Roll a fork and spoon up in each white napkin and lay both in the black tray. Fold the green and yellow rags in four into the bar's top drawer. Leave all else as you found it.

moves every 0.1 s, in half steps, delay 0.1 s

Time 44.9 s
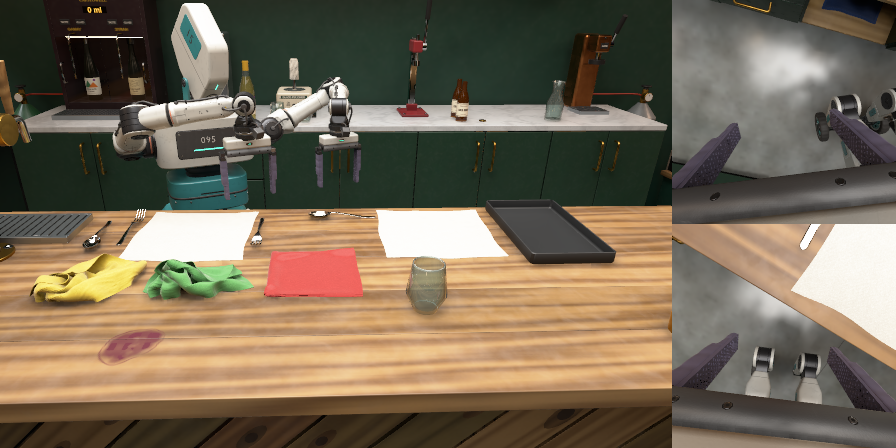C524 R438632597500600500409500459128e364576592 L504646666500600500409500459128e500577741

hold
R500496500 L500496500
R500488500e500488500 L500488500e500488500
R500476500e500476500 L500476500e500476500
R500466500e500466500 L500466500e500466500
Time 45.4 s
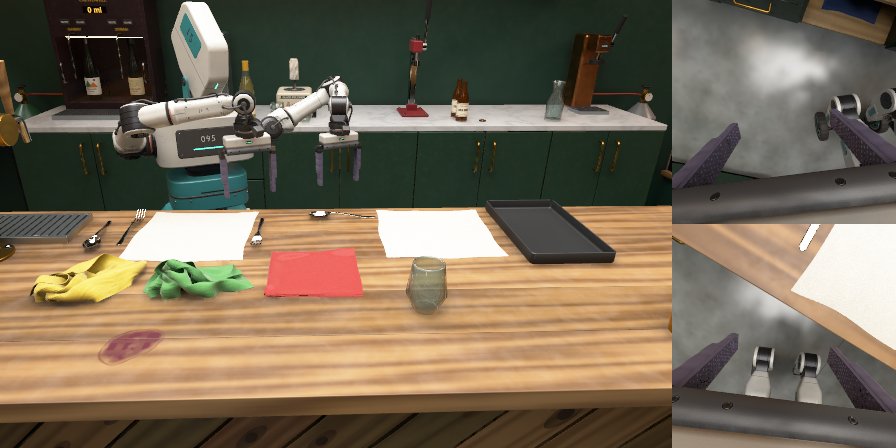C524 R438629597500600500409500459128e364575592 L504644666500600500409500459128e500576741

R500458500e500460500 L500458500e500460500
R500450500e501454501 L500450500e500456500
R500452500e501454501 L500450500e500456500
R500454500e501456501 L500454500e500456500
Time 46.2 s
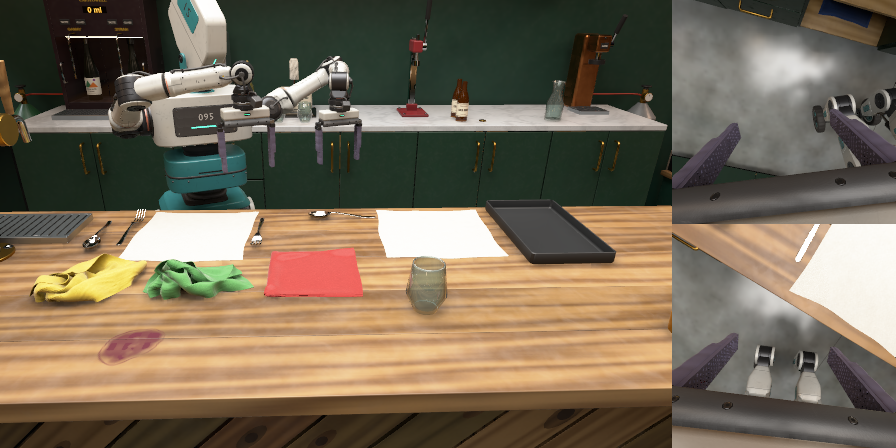C524 R439610597500600500409500459128e365556592 L504624666500600500409500459128e500557741

R500460500e500460500 L500458500e500458500
R500460500e500460500 L500460500e500460500
R500460500e500460500 L500460500e500460500
R500462500e500460500 L500462500e500460500
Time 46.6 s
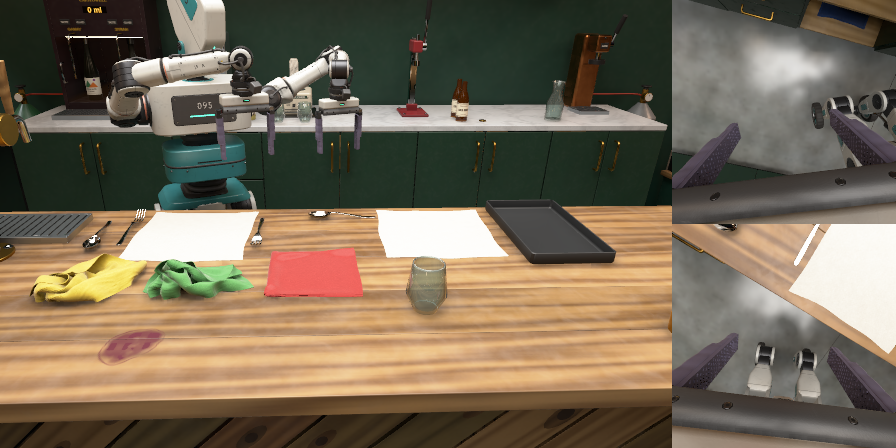C524 R439600597500600500409500459128e365547592 L504615666500600500409500459128e500548741

R500462500e500460500 L500462500e500460500
R500462500e499462499 L500462500e500460500
R500460500e500460500 L500460500e500460500
R500462500e500460500 L500462500e500460500
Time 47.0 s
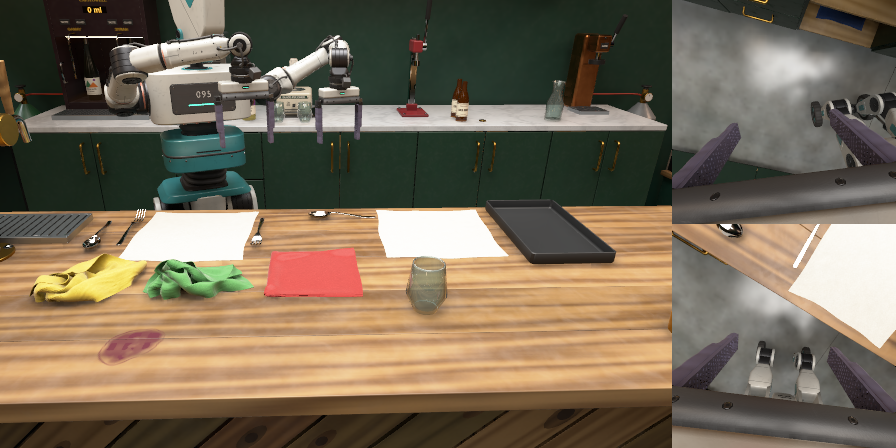C524 R439592597500600500409500459128e365538592 L504606666500600500409500459128e500539741

R500468500e499462499 L500466500e500462500
R500478500e498470496 L500478500e503468500
R500488500 L500490500
hold
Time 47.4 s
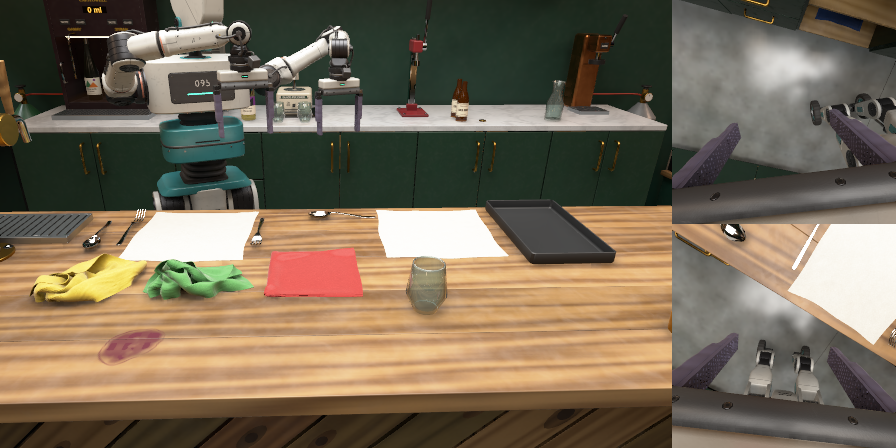C524 R438585597500600500409500459128e364530592 L504600666500600500409500459128e500531741

R500500500
hold
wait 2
E489499
E464496
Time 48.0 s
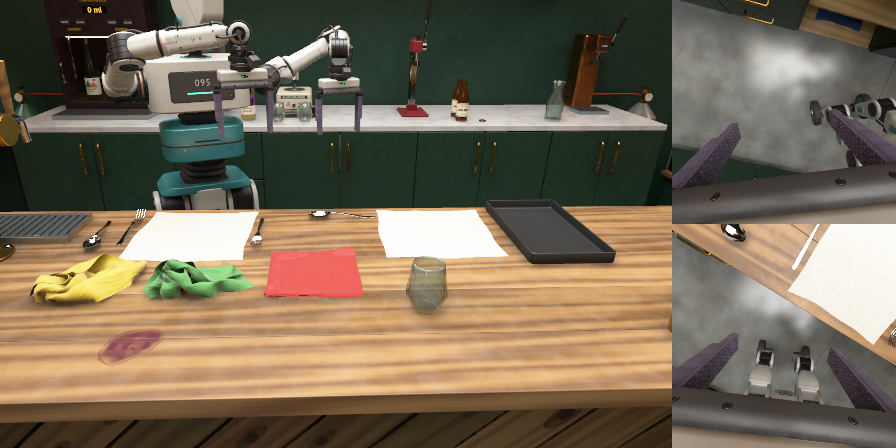C524 R438585597500600500409500459128e364530592 L504600666500600500409500459128e500531741

E431493
E400490
E378487
E369486
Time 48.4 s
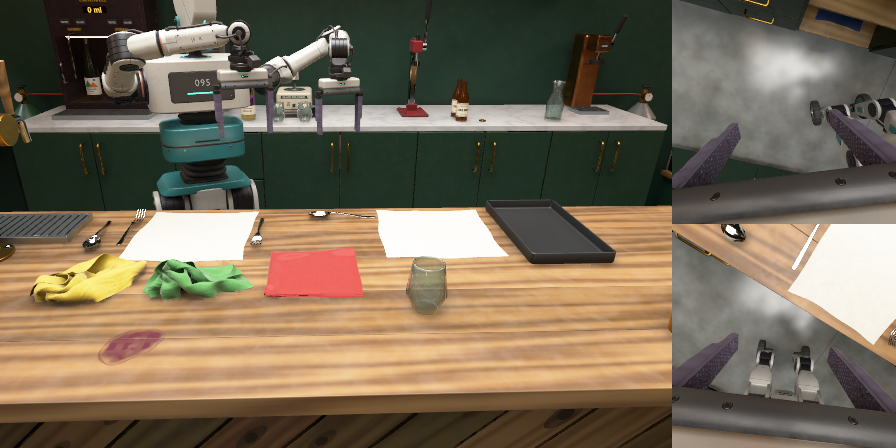C524 R438585597500600500409500459128e364530592 L504600666500600500409500459128e500531741

E375487
E396489
E428492
hold
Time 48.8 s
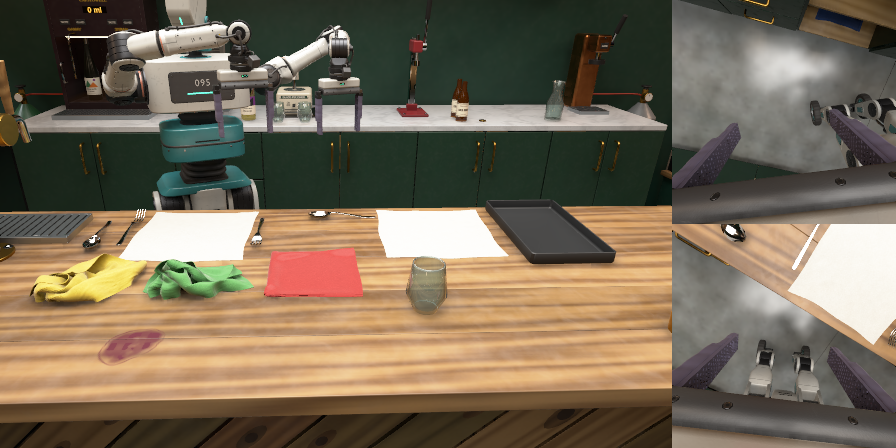C524 R438585597500600500409500459128e364530592 L504600666500600500409500459128e500531741

hold
hold
hold
hold
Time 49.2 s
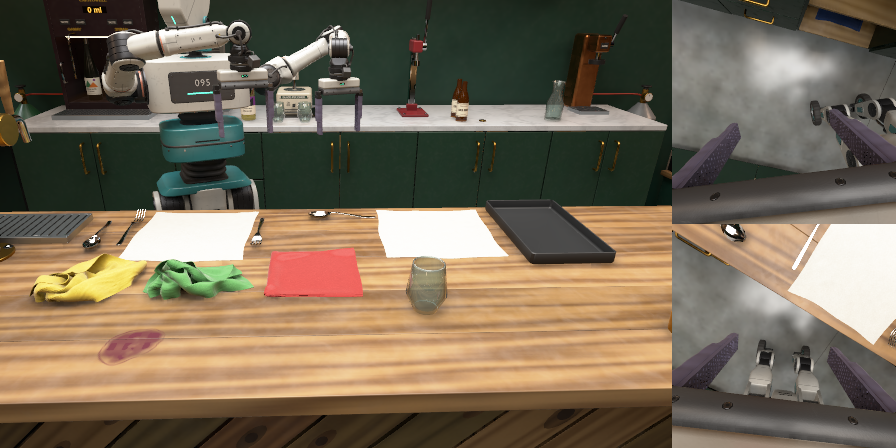C524 R438585597500600500409500459128e364530592 L504600666500600500409500459128e500531741

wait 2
B503500505
B511500518
B523501536
R504502497 L504502499 B532501550
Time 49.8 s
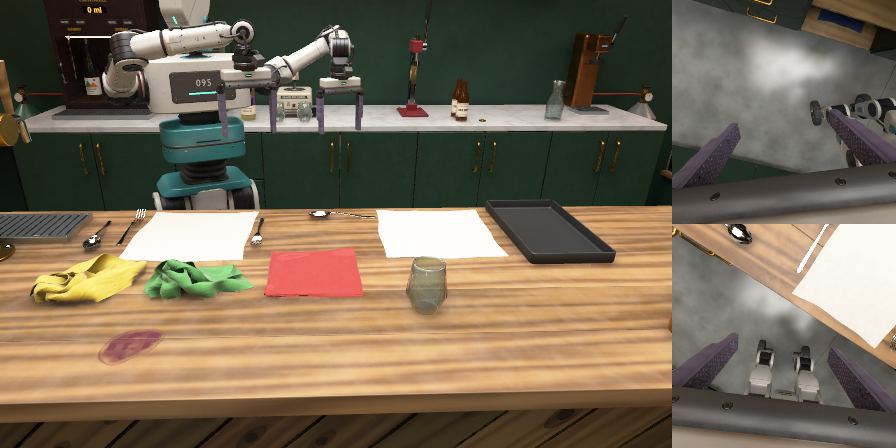C524 R443585597500600500411500455128e367530590 L506600668500600500411500455128e500530742

R506502497 B536502557
B536502556
B530501548
B521501533
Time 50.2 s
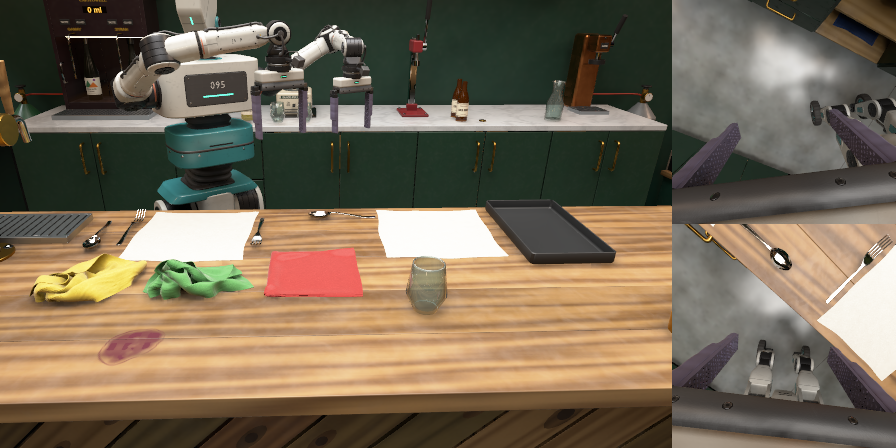C524 R466585595500600500419500441128e392530576 L516600676500600500419500441128e497531748

B509501514
R496498502 L496498500 B502500496
B503500481
B508500469
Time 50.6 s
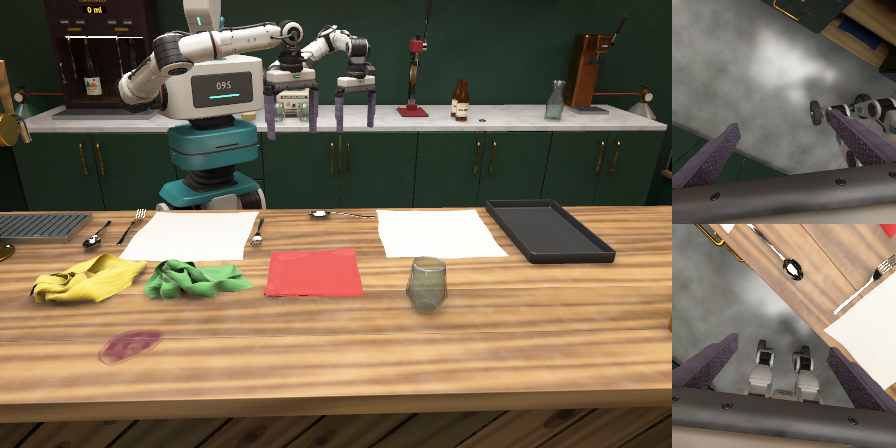C524 R471585594500600500421500438128e401530572 L518600676500600500421500439128e496531749

R502502494 B512499458
R500502496 L502502496 B515499448
B517499439
L500498498 B519499432
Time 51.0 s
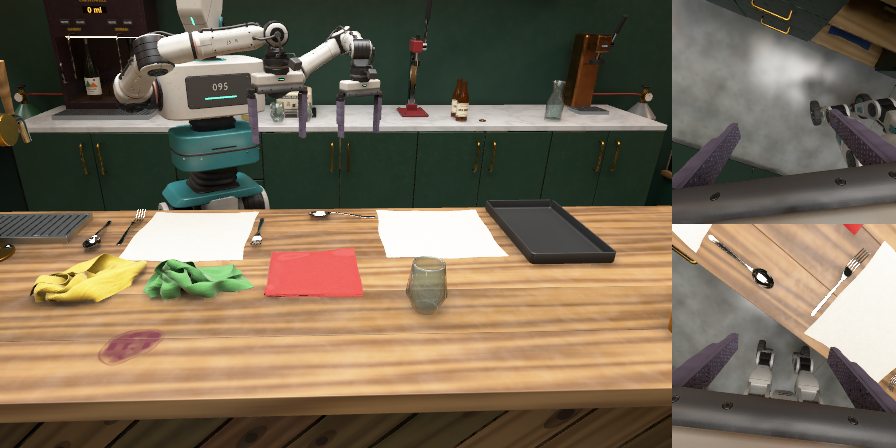C524 R462585579500600500413500450128e391530567 L521600653500600500413500450128e508531731

R500500498 B521499428
L500500498 B521499426
B520498427
B519498430
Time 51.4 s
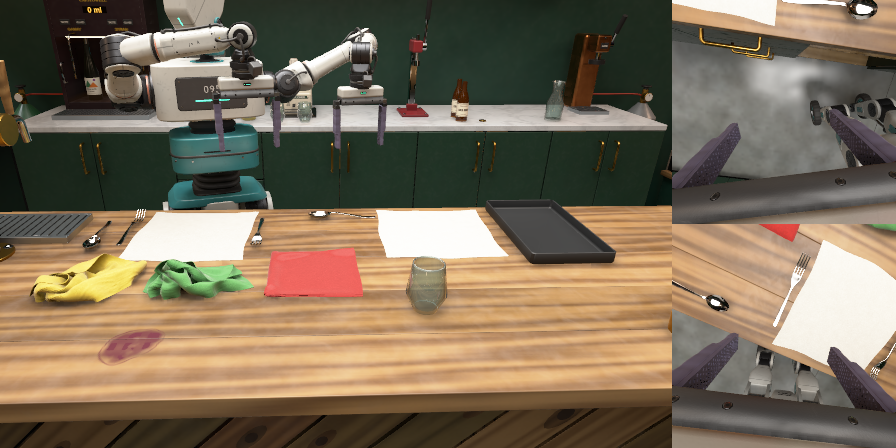C524 R444585557500600500404500471128e373530562 L519600617500600500404500471128e524531696

B518499435
B516499442
B514499451
R501500502 L501500502 B511500462
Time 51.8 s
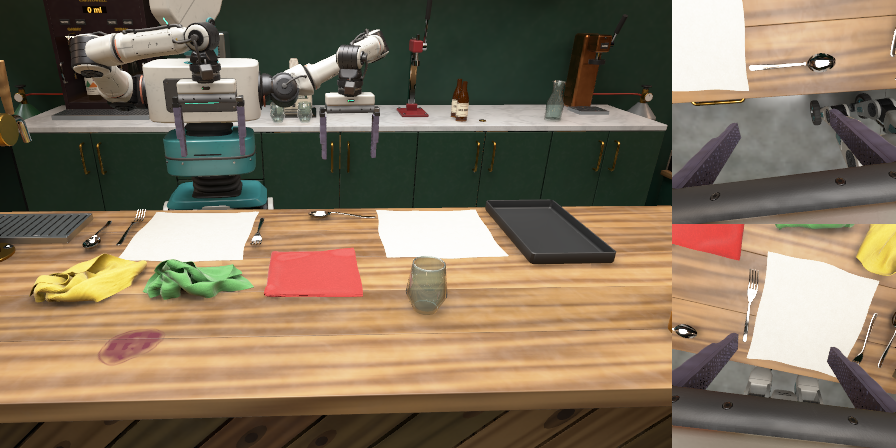C524 R426585543500600500401500490128e355530562 L510600587500600500401500490128e530530662

B507500474
L502500503 B503500487
R502498503
hold
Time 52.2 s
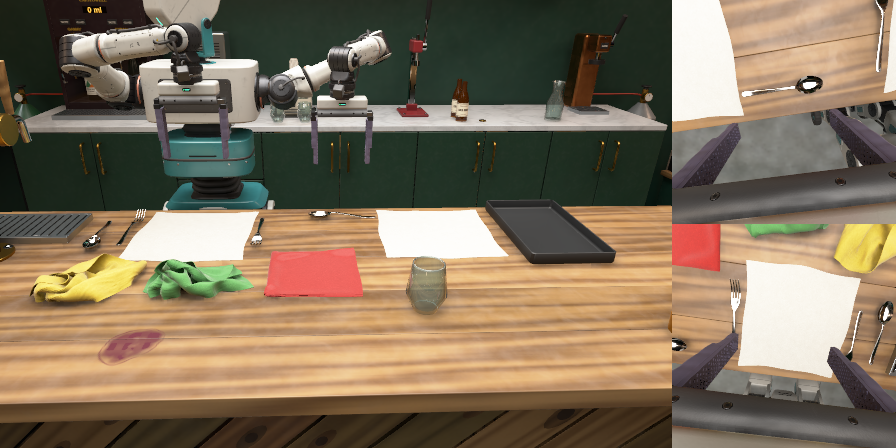C524 R418585538500600500400500497128e348530562 L506600577500600500400500497128e531531648

hold
hold
L500500500
hold
hold
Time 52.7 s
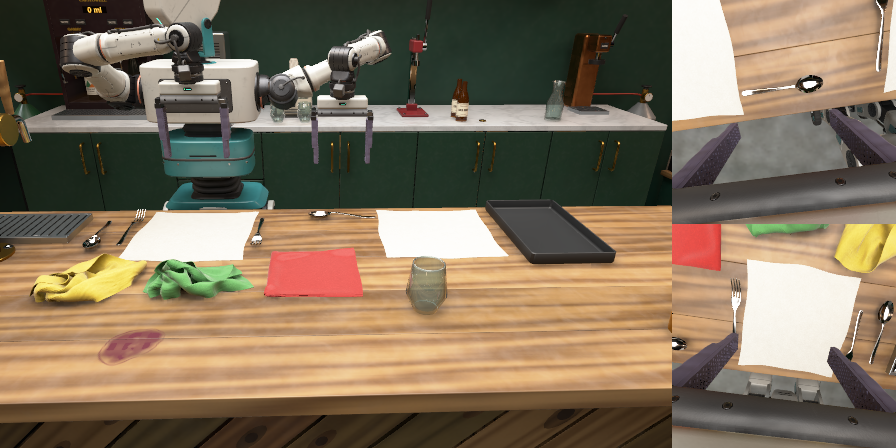C524 R419585539500600500400500496128e348530562 L506600577500600500400500497128e531531648

hold
E510505
E535517
E568531
E595544
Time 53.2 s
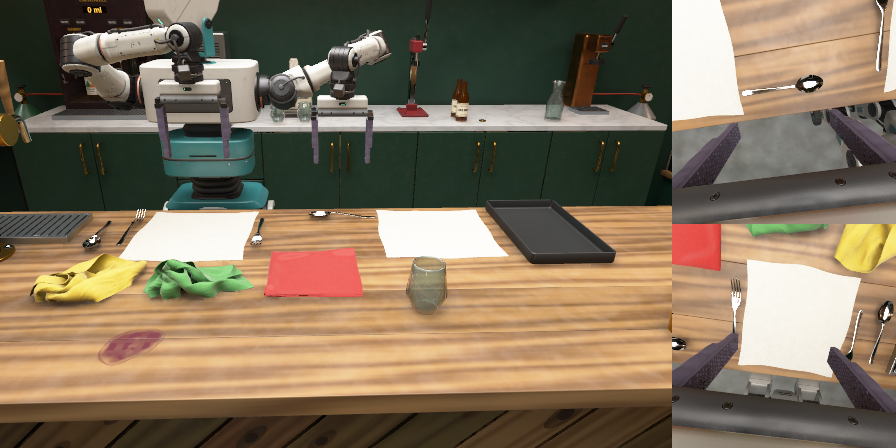C524 R419585539500600500400500496128e348530562 L506600577500600500400500497128e531531648

E607549
E599545
E572533
hold
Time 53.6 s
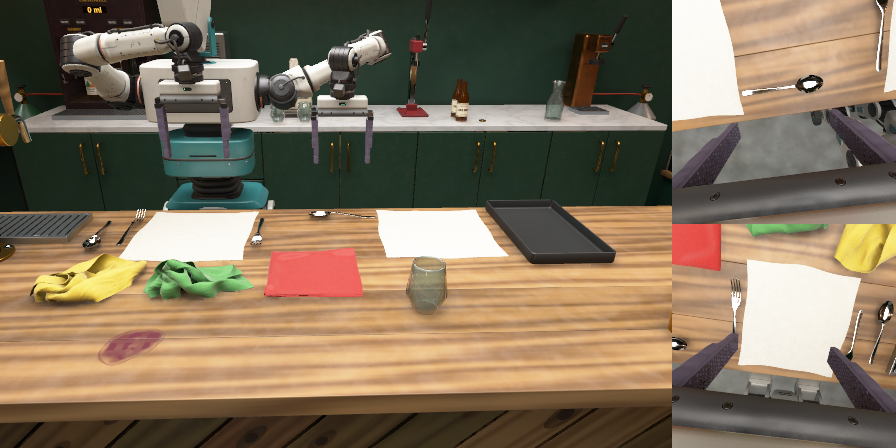C524 R419585539500600500400500496128e348530562 L506600577500600500400500497128e531531648

hold
hold
hold
hold
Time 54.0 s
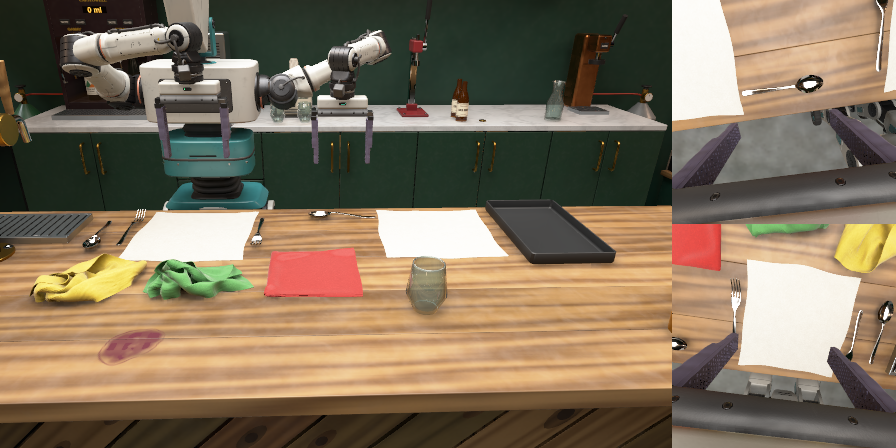C524 R419585539500600500400500496128e348530562 L506600577500600500400500497128e531531648

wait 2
R462504499500500500490
R426508495500498500481
R414512495
R418516497500498500471
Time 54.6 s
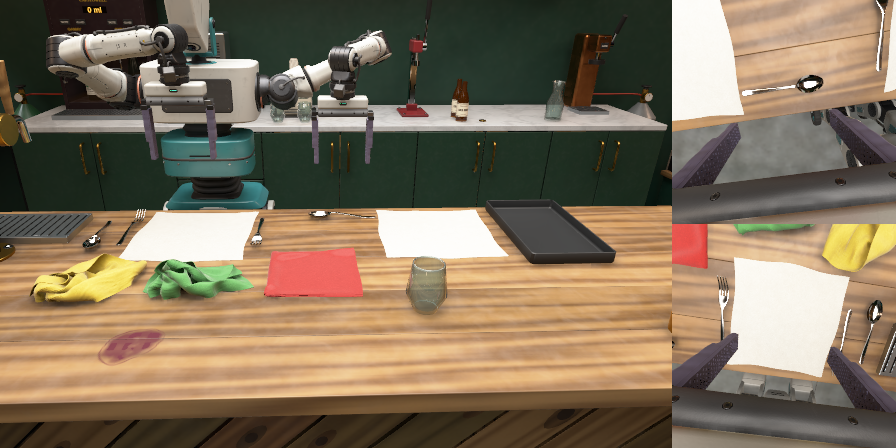C524 R408586538500600500400500496128e340530562 L506600577500600500400500497128e531531648

R422520497e426510505
R424522497502498502478e432508510
R426524497
R430528496500498500490
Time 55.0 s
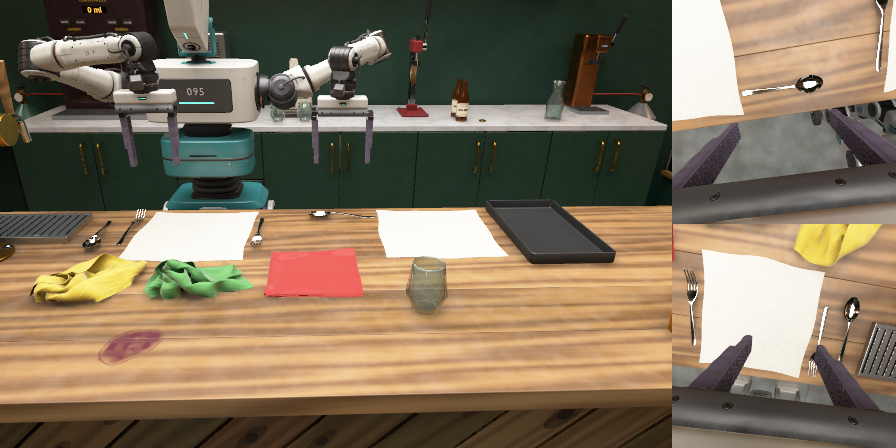C524 R391591538500600500400500494089e323533563 L506600577500600500400500497128e531530648

R434530496500498500500
R436530498502498502491
R440530498
R442534498500498502492
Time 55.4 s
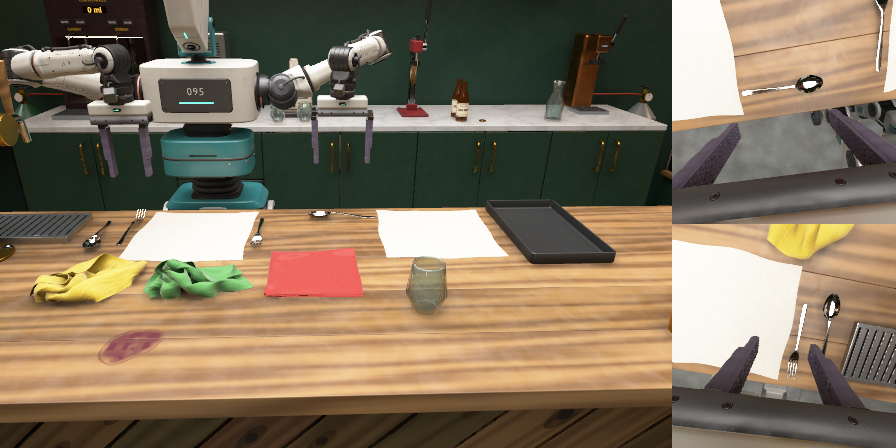C524 R376598537500600500400500493070e309538566 L506600577500600500400500497128e531530648

R444536498e455516520
R448538496500500500493
R452544498500500500500
R452550498500498500492
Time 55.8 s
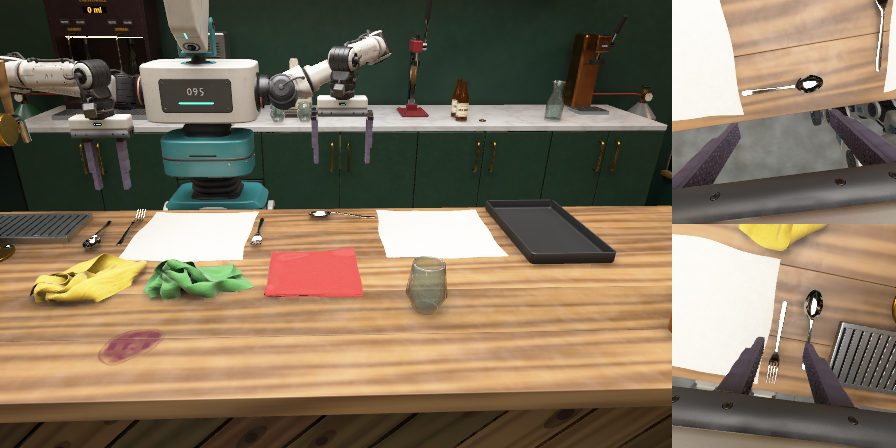C524 R365606536500600500400500492055e299542570 L506600577500600500400500497128e531531648

R454554498
R458556499500500500492
R462560497
R466558499500498502500
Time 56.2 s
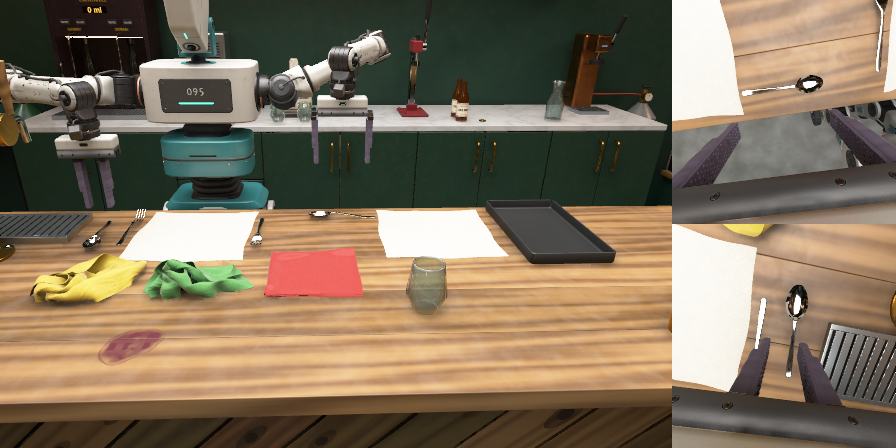C524 R355618536501600500400501491039e291549574 L506600577500600500400500497128e531531648

R478536499
hold
hold
hold
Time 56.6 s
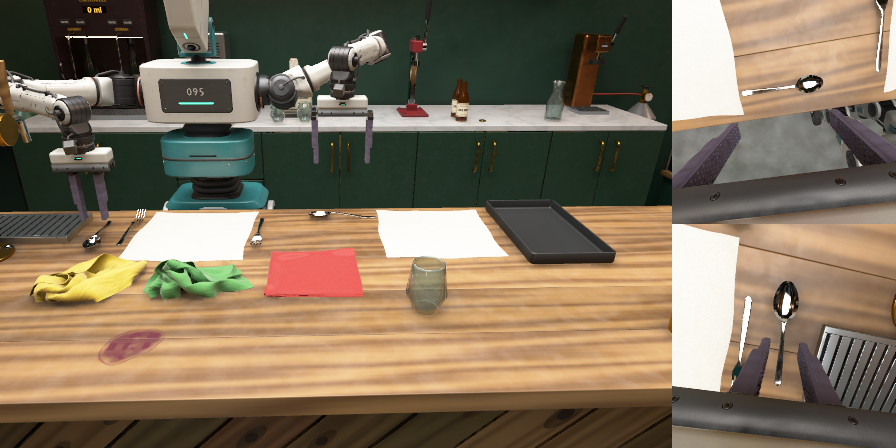C524 R351625536500600500400500490039e288553576 L506600577500600500400500497128e531531648

hold
R504516498500498500500e504498496
R508532496500494500496
R506534496500494500500
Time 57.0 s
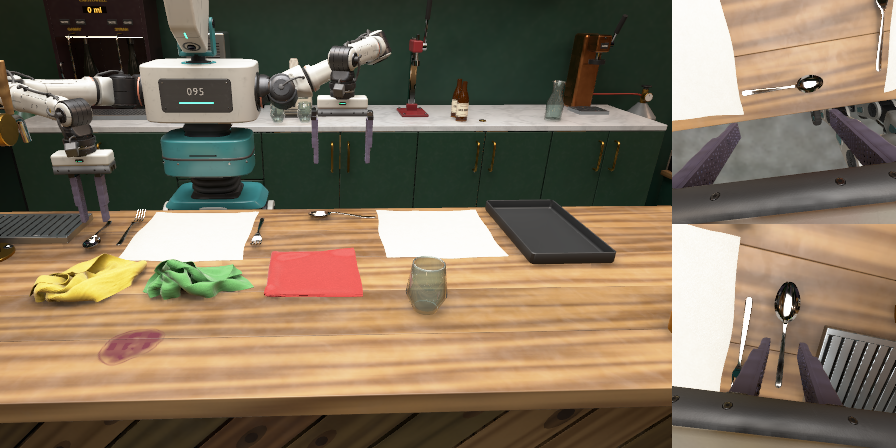C524 R351627536500600500401500489039e288553576 L506600577500600500400500497128e531530648

R504532498500494500500
R502528500
R502524500
R500520500
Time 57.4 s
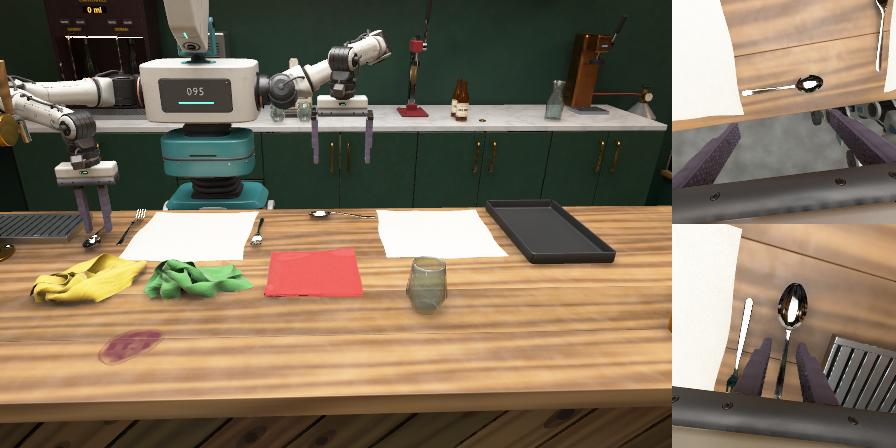C524 R352634535500600500401500486035e289556574 L506600577500600500400500497128e531530648

R500516500
R500510500
hold
hold
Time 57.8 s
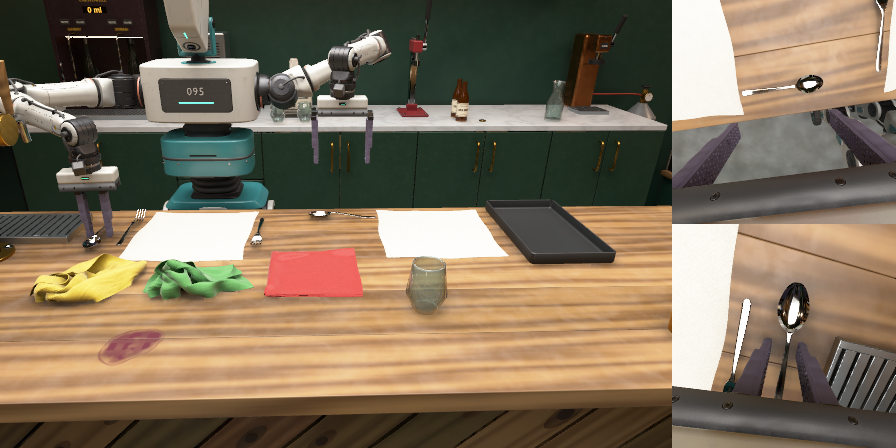C524 R352637535500600500401500486035e289557574 L506600577500600500400500497128e531530648

hold
R500498500500500498465
hold
R500500500500500500500
hold
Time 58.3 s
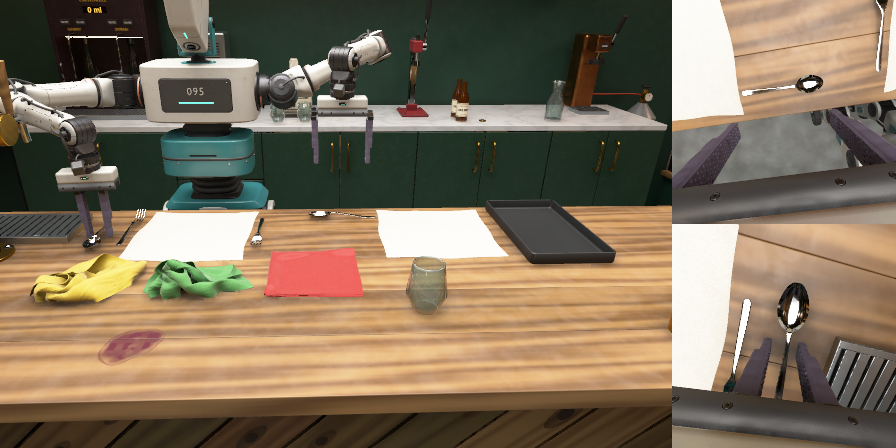C524 R352637535501600500401501486035e289557575 L506600577500600500400500497128e531530648

hold
hold
hold
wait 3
R502474500500494500500
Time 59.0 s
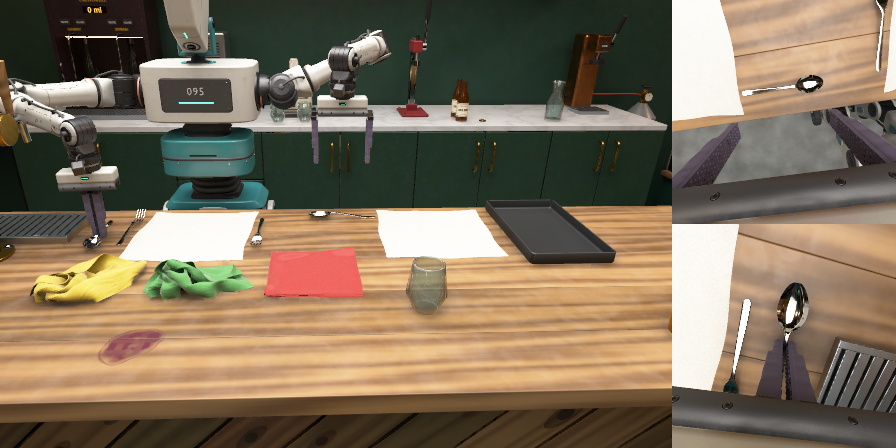C524 R352637535500600500401500486006e289558574 L506600577500600500400500497128e531530648

R506448502500488500500
R510448504500486500500
R512462504500484500500
R518478505500478500500
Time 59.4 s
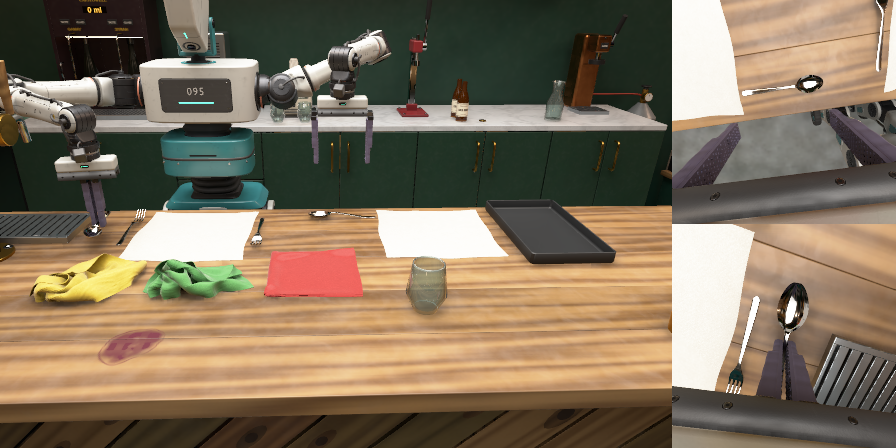C524 R354629536500600500402500479006e289555575 L506600577500600500400500497128e531530648

R522492507500472500500e514486490
R528498509500468500500e518492487
R536498511500466500500e523498483
R544498514500466500500
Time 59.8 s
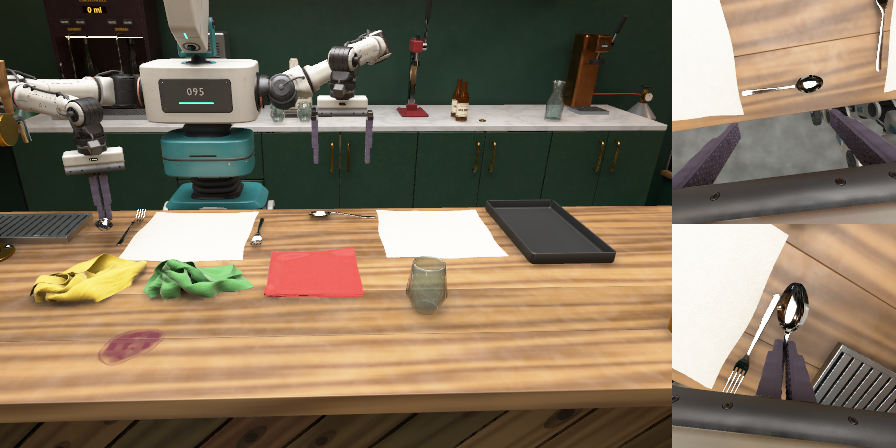C524 R358626537500600500409500459006e292552573 L506600577500600500400500497128e531531648

R548498514500468500500
R551498516500468500500
R555498516500468500500
R557498516500468500500
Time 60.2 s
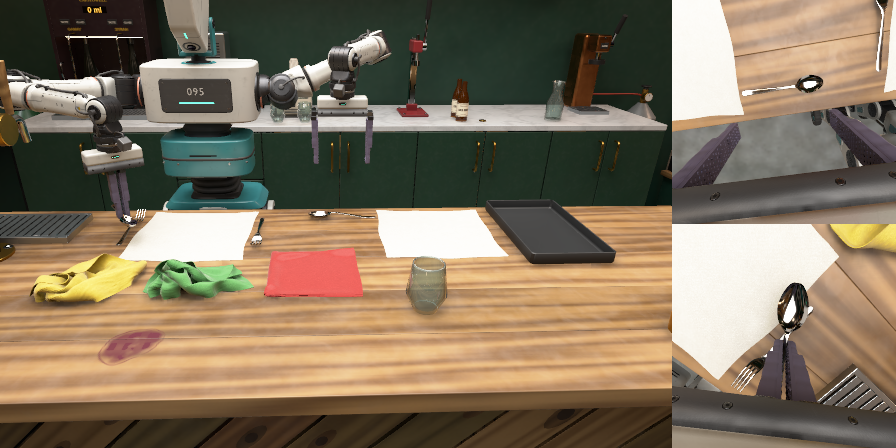C524 R369625540500600500422500437006e299552568 L506600577500600500400500497128e531530648

R559500516500468498500
R559500518500466498500e545494480
R559498518500466500500
R559498518500468500500
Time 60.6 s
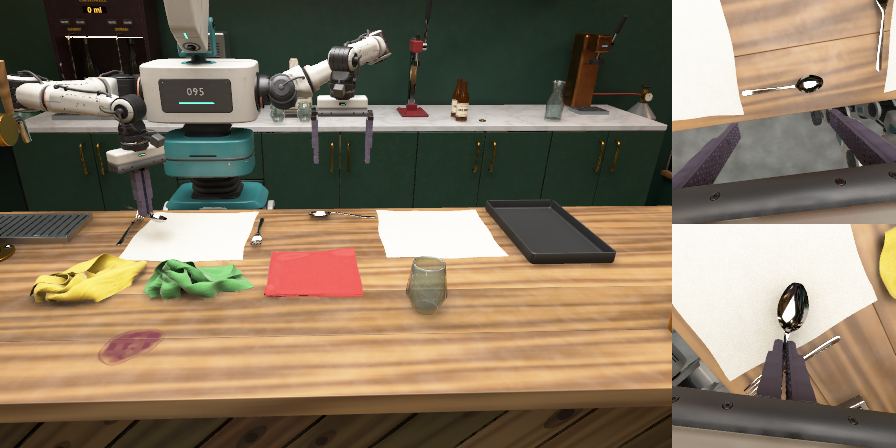C524 R382625544500600500441500419006e309552562 L506600577500600500400500497128e531531648

R557500518500468498500
R553500516500468498500
R552500514500468500500
R546500514500468500500
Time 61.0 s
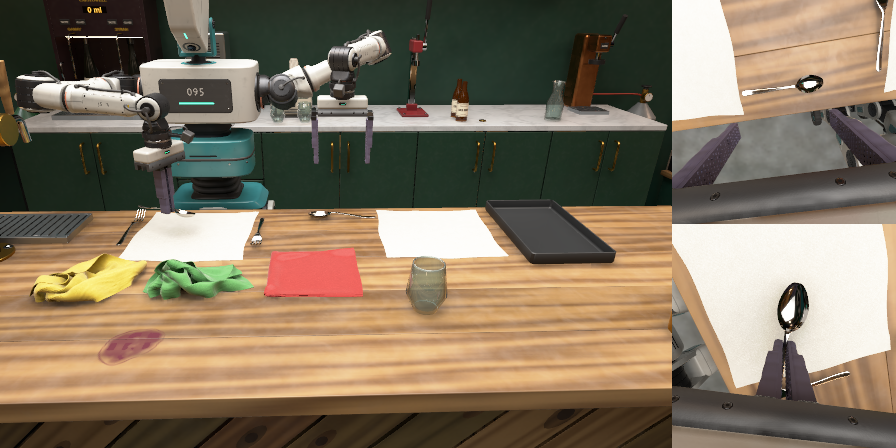C524 R394625548500600500463500407006e320552558 L506600577500600500400500497128e531531648

R542500513500468498500
R538504513500474498500
R536512511498480500500
R534520511498482500500
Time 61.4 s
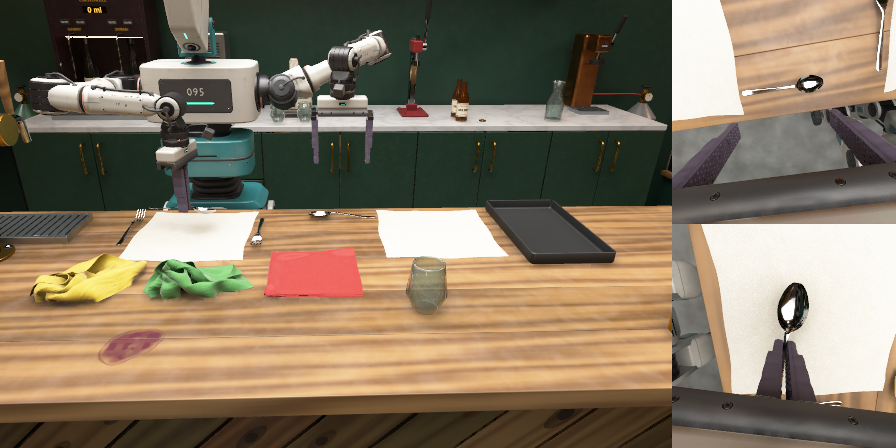C524 R404625551500600500485500401006e329553556 L506600577500600500400500497128e531531648

R532524511500482500500e530506497
R524526509500482498500
R516524505500484498500
R508522502500490500500
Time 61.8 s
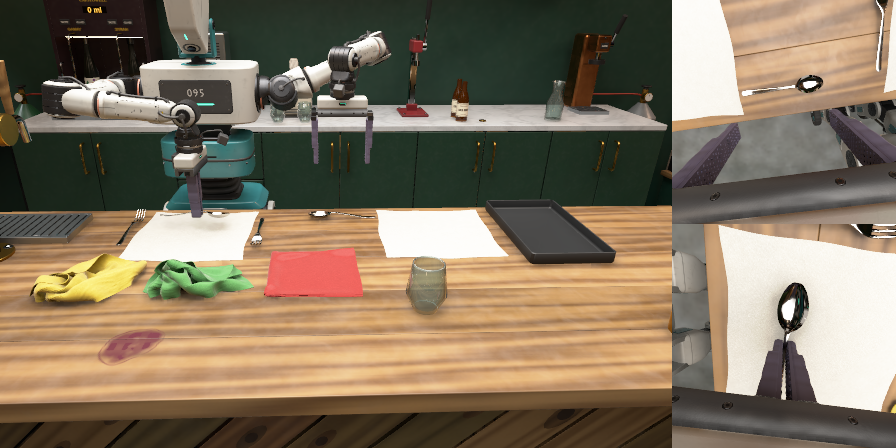C524 R411630553500600500500500400006e336555555 L506600577500600500400500497128e531531648

R502520500
R500518500
R500516500
R500510500
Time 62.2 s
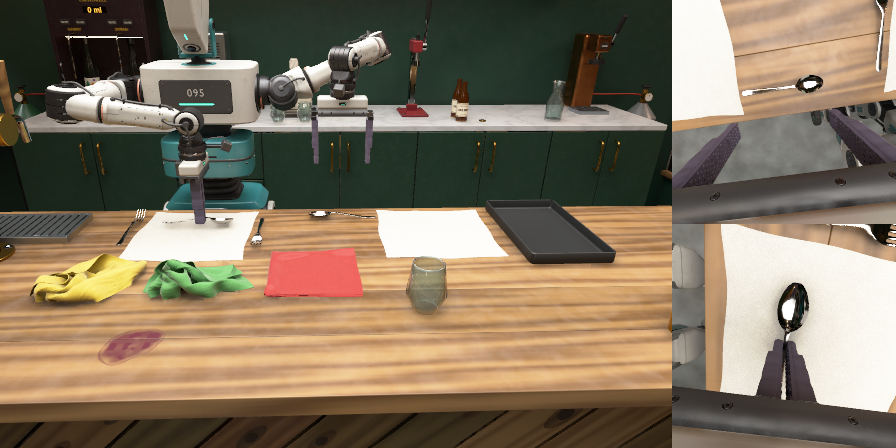C524 R412635553500600500504500400006e337557555 L506600577500600500400500497128e531531648

hold
hold
R500500500500500500522
hold
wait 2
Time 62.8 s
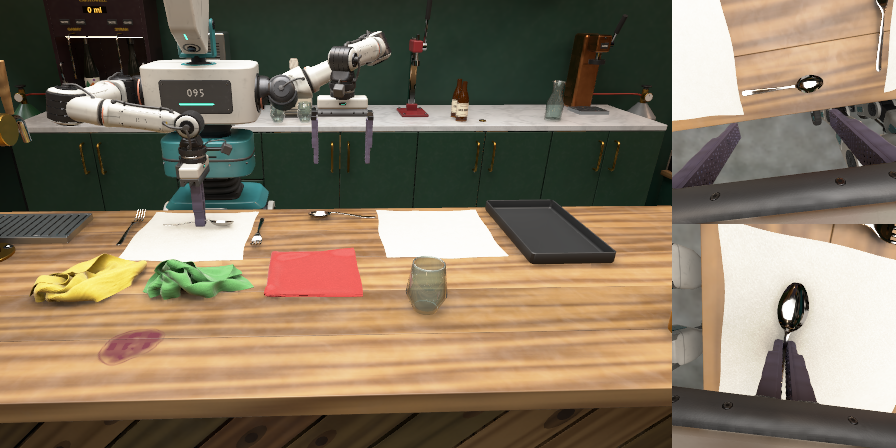C524 R412636553500600500504500400006e337558555 L506600577500600500400500497128e531531648

hold
hold
hold
hold
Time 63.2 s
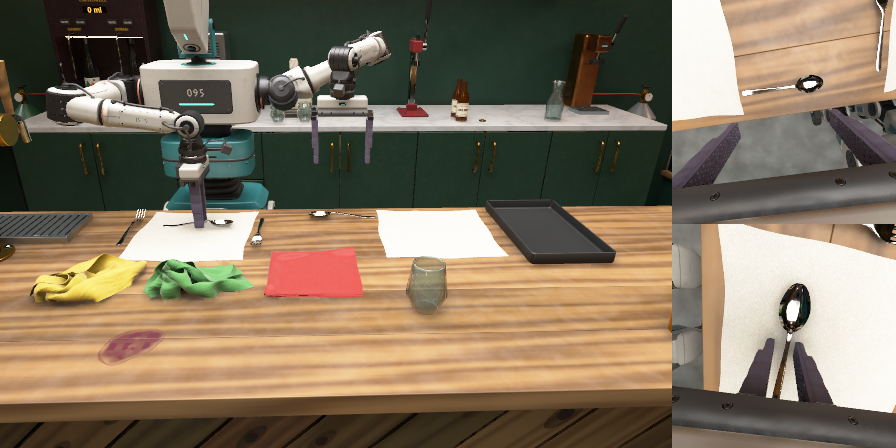C524 R412636553500600500504500400028e337558555 L506600577500600500400500497128e531531648

hold
R498474500500496500500
R498450500500492500500
R498450500500490500500
